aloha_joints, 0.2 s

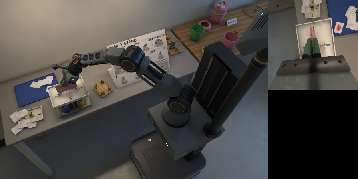R joints 51 51 70 -128 -41 -85, 549 -448 206, 68 -2 -73, -2 -100 0, 4. Torso joints 535. Base. Camera 551 418 1219, -28 -52 -81, -89 46 1
[0.888, 0.893, 1.224, -2.227, -0.710, -1.491, 0.04, 0.535, 0.000, 0.000, 0.000]

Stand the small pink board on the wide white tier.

[0.884, 0.900, 1.215, -2.236, -0.709, -1.478, 0.00, 0.535, 0.000, 0.000, 0.000]
